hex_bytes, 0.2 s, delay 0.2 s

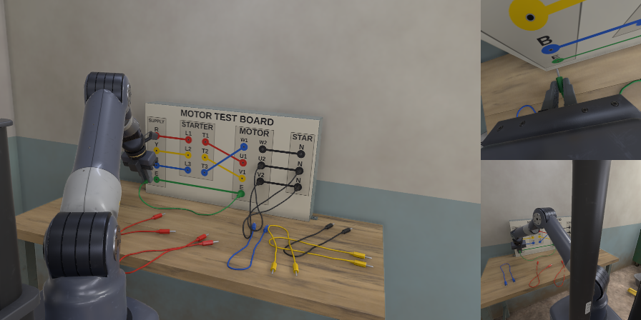R -309 425 1318, 16 87 47, 95 0 -33, 12. Base. Camera 503, 1 25 97, 100 -5 0

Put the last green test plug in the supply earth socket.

8577F8830800800800FF7800800800
